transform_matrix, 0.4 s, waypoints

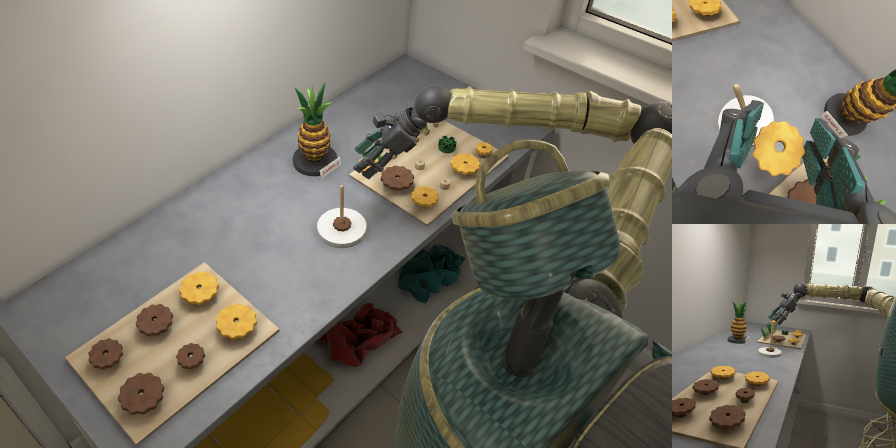R 711 -339 957, 46 46 -76, 69 -72 -1, 59. Base. Camera -132 499 1997, 51 -45 -73, -66 -75 -1
matrix: 0.554 0.695 0.459 0.711 0.524 -0.719 0.457 -0.339 0.647 -0.012 -0.762 0.957; gripper: 0.059
base: 0.000 0.000 0.000

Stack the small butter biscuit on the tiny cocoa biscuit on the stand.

matrix: 0.600 0.627 0.496 0.705 0.475 -0.779 0.410 -0.241 0.644 -0.010 -0.765 0.989; gripper: 0.057
